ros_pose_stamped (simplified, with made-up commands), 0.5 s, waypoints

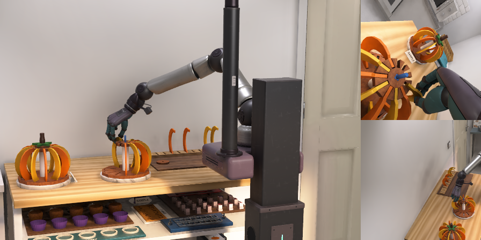R 578 382 145, 32 3 -95, -18 98 -3, 3, tips 15 36 124, 24 54 125, 7 55 125, -10 41 61, -22 40 55. Base. Camera -1805 968 637, 93 -34 -17, -34 -94 0
pose: {position: {x: 0.5781, y: 0.3822, z: 0.1449}, orientation: {x: -0.091, y: 0.982, z: 0.002, w: 0.164}}
gripper: {position: 0.0029}
thumb: {thumb_x: 0.0153, thumb_y: 0.0365, thumb_z: 0.1244}
index: {index_x: 0.0243, index_y: 0.0537, index_z: 0.1253}
middle: {middle_x: 0.0070, middle_y: 0.0551, middle_z: 0.1253}
ring: {ring_x: -0.0099, ring_y: 0.0414, ring_z: 0.0614}
little: {little_x: -0.0217, little_y: 0.0401, little_z: 0.0554}
base: {forward: 0.0000, left: 0.0000, turn_left: 0.000}

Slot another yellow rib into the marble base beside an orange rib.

pose: {position: {x: 0.5760, y: 0.3825, z: 0.1413}, orientation: {x: -0.099, y: 0.981, z: -0.002, w: 0.166}}
gripper: {position: 0.0000}
thumb: {thumb_x: 0.0157, thumb_y: 0.0416, thumb_z: 0.1238}
index: {index_x: 0.0237, index_y: 0.0513, index_z: 0.1245}
middle: {middle_x: 0.0067, middle_y: 0.0527, middle_z: 0.1242}
ring: {ring_x: -0.0100, ring_y: 0.0415, ring_z: 0.0613}
little: {little_x: -0.0215, little_y: 0.0401, little_z: 0.0553}
base: {forward: -0.0002, left: -0.0001, turn_left: 0.000}
